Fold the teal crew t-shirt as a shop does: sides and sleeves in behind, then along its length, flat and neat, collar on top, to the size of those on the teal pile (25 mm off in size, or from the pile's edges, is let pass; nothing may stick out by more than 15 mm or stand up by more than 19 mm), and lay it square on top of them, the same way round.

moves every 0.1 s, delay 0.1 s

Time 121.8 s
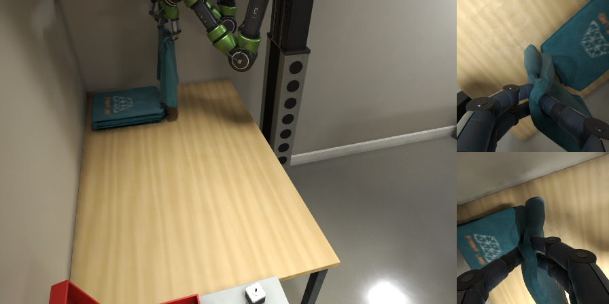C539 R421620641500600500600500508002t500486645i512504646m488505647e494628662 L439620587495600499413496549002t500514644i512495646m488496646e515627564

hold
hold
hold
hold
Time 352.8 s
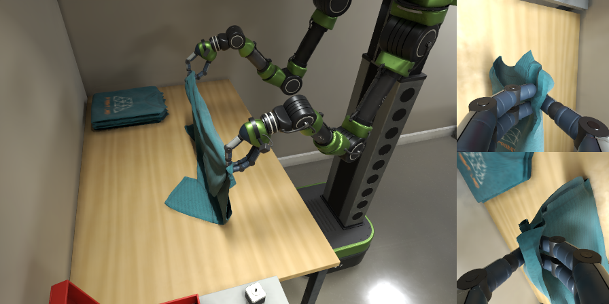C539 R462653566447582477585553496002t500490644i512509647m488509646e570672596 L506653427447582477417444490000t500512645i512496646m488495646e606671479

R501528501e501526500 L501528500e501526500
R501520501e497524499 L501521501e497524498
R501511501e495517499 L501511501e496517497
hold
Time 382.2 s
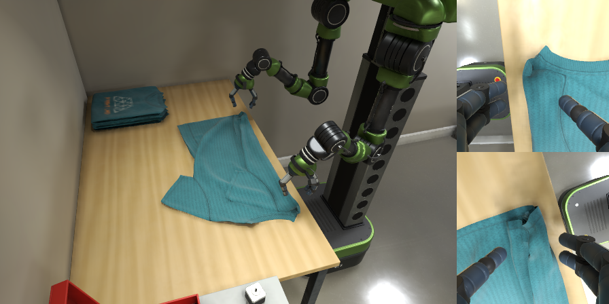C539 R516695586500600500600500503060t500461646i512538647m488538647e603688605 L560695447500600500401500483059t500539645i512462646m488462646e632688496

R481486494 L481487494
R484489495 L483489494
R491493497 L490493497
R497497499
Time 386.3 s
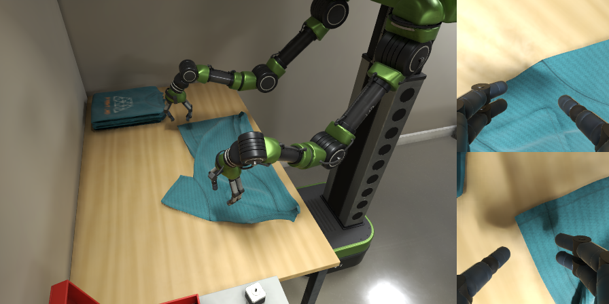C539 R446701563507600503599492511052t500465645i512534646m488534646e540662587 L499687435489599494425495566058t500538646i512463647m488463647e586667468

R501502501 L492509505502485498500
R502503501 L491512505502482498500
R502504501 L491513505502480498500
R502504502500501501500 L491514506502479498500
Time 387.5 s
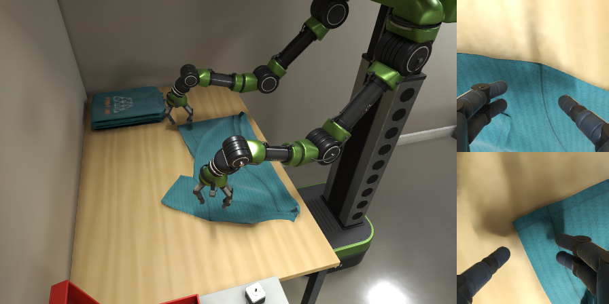C539 R446707564507600503599493510052t500465645i512534646m488534646e542664588 L490703438500600500400500502058t500538646i512463647m488463647e584669475

R501509501 L498517502500486500500
R501510501 L498517502500487500500
R501510502 L498515501500488500500
R501509502 L499514501500490500500
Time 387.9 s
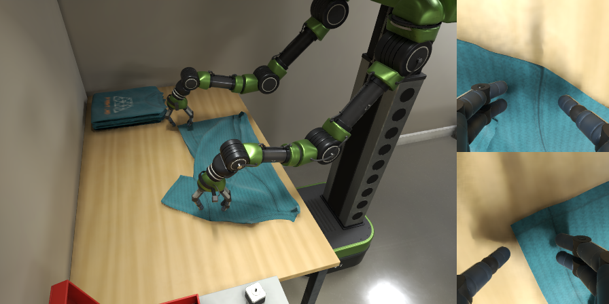C539 R446710564507600503599493510052t500465645i512534646m488534646e543664588 L489709439500600500401500487058t500538646i512462647m488463647e585669476

R501507501 L500511501500492501500
R501504501 L501508501500495500500
R501502500 L501505500499496500500
R501501500 L501502500499498500500
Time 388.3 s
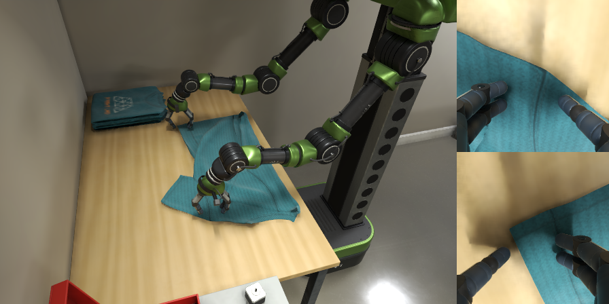C539 R446713564507600503599493510052t500465645i512534646m488534646e543665588 L489713439500600500403500477058t500538646i512462647m488463647e585670477

hold
hold
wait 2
R501501501 L501501500
R501502501 L501502500
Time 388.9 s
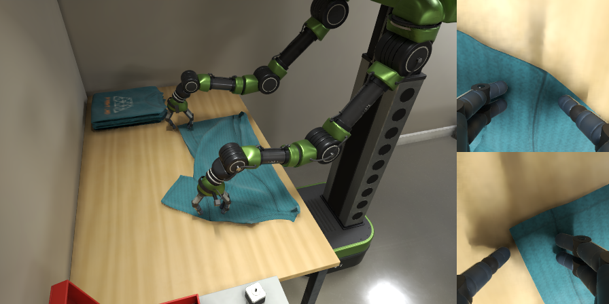C539 R446714564507600503599493510052t500465645i512534646m488534646e543665588 L489713439500600499403500477058t500538646i512462647m488463647e585670478

R502503501 L501503501
R502503501 L501503501
R502503500 L501503501
R501503500 L501504500
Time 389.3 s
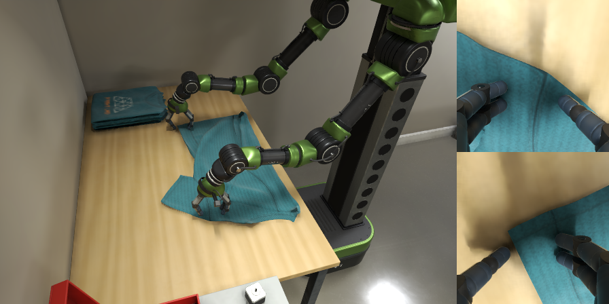C539 R446715564507600503599493510052t500465645i512534646m488534646e543665588 L489715439500600499403500477058t500538646i512462647m488463647e585670478

R501503500
hold
hold
R501503500
hold
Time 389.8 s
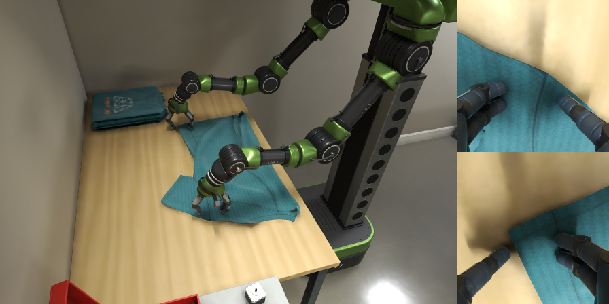C539 R446715564506600503599494510052t500465645i512534646m488534646e543665588 L489715439500600499403500477059t500538646i512462647m488462646e585670478

Rt500499501
Rt500498501
Lt500501500
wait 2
Rt500504500i500495500m500495500 Lt500495500i500505500m500505500
Rt500505500
Lt500495500
Rt500505500i500496500m500495500 Lt500495500i500505500m500505500
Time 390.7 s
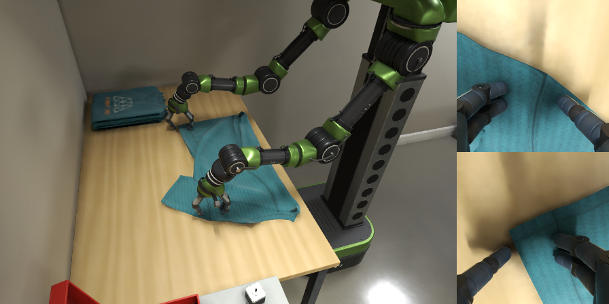C539 R446715564506600503599494510046t500467645i512530646m488531646e543665588 L489715439500600499403500477053t500535646i512465646m488465646e585670478

R503503501500500499500t500505500i500496500 Lt500495500i500505500m500505500
Rt500505500i500496500m500496500 Lt500495500i500505500
R502502501t500505500i500496500m500496500 Lt500495500i500505500m500505500
Rt500505500i500496500m500496500 Lt500495500i500505500
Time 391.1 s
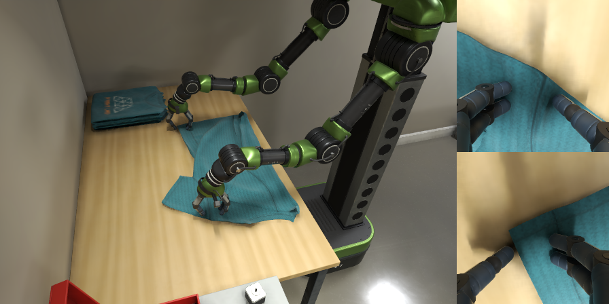C539 R446715564505600503599494510039t500470645i512526646m488526646e544665588 L489715439500600499403500477045t500530646i512468646m488468646e585670478

Rt500505500i500496500m500496500 Lt500495500i500505500m500505500
Rt500505500i500496500m500496500 Lt500495500i500505500
Rt500505500i500496500m500496500 L502504501t500495500i500505500m500505500
R502503500t500505500i500496500m500496500 Lt500495500i500505500
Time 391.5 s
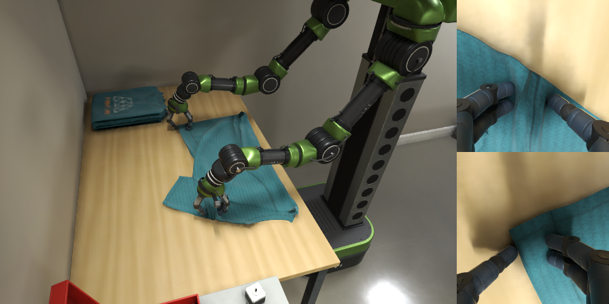C539 R446715564506600503599494510030t500475645i512521646m488522646e543665588 L489715439500600499403500477036t500525646i512473646m488471646e585670478

Rt500505500i500496500m500496500 Lt500495500i500505500m500504500
Rt500505500i500496500m500496500 L501503501t500495500m500504500
Rt500505500i500496500m500495500 Lt500495500i500504500m500504500
Rt500505500i500496500m500495500 Lt500495500i500504500m500504500
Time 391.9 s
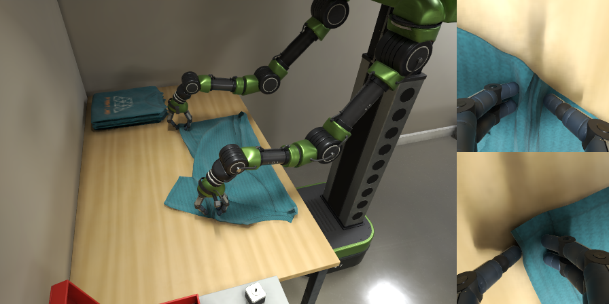C539 R446715564506600503599494510021t500479645i512517646m488518646e543665588 L489715439500600499403499477026t500519645i512477646m488475646e585670478

Rt500505500i500496500m500495500 Lt500495500i500504500m500504500
Rt500504500i500496500m500495500 L502504500t500495500i500504500m500504500
Rt500504500i500496500m500495500 Lt500495500i500504500m500504500
Rt500504500i500496500m500495500 Lt500495500i500504500m500504500
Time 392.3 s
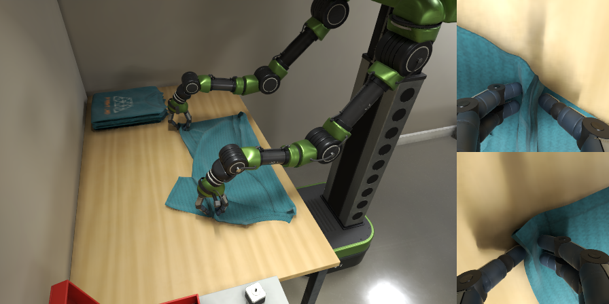C539 R446715564506600503599494510013t500484645i512513646m488514647e543665588 L489715439499600499403499477018t500514645i512480646m488479646e585670478

Rt500504500i500496500m500495500 Lt500495500i500504500
Rt500504500i500495500m500495500 L501503501t500495500i500504500m500504500
Rt500504500i500495500m500495500 Lt500496500i500504500
Rt500505500i500495500m500495500 L501504501t500495500i500504500m500504500
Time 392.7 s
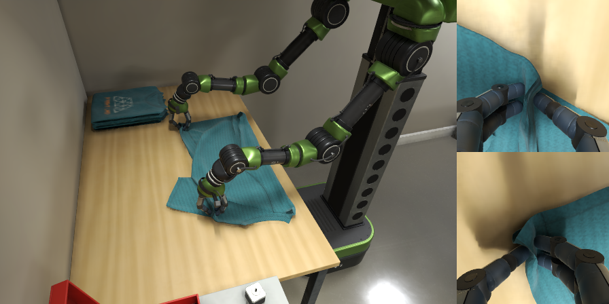C539 R446715564506600503599493510003t500488645i512508647m488509647e543665588 L489715439499600499403499477007t500508645i512484646m488483646e585670478

Rt500505500i500495500m500500499 Lt500495500i500504500
Rt500505500i500494500m500501500 Lt500495500i500504500m500504500
Rt500502500i500493500 Lt500501500i500505500m500504500
Rt500513494i500489495m500489496 Li500506500m500505500
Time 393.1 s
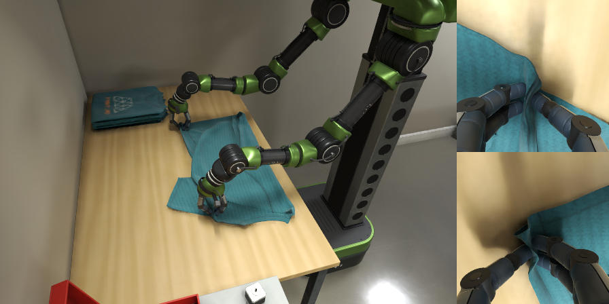C539 R446715564506600503599493510000t500491646i512506648m488509647e543665588 L489715439499600499403499477003t500505646i512485647m488484647e585670478

Rt500525485i500479488m500478490 L502504500i500501500m500505500
Rt500534476i500472482m500471485 Lm500506500
R500502500t500533477m500473485 Lt500499500m500506500
Ri500473484 Lm500506500
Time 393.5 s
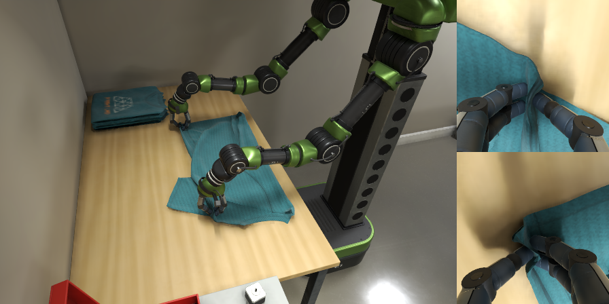C539 R446715564506600503599493510000t500493645i512505647m488505646e543665588 L489715439499600499403499477003t500508646i512486647m488487647e585670478

R501502501t500531479m500476486 Lt500487494i500511496m500510496
L501503501t500475485i500521491m500519490
Lt500467477i500528486m500527485
R501503501 L501503501m500526486
